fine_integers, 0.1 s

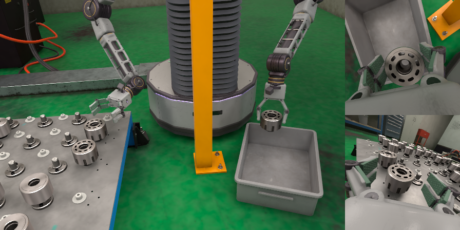R 412 -454 284, 82 -55 -13, -56 -83 1, 112. L 421 253 212, 32 -12 -94, -36 -93 0, 88. Camera 1443 -143 901, -85 -2 -53, 2 100 -7
41231,-45414,28360,20176,-6059,17684,11188,42139,25279,21158,29881,-5542,5209,8752

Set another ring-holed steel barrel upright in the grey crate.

41239,-45401,28373,20179,-6061,17691,11200,42081,25294,21688,29899,-5575,5141,7772
